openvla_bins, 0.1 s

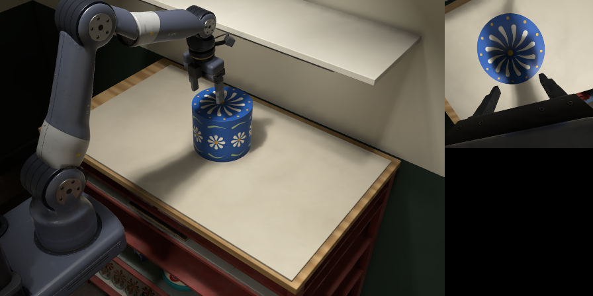R -43 -156 1445, 7 71 70, 74 43 -52, 85. Base. Camera 1038, 0 -77 -64

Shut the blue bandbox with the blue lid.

122 131 121 128 128 129 254 128 128 128
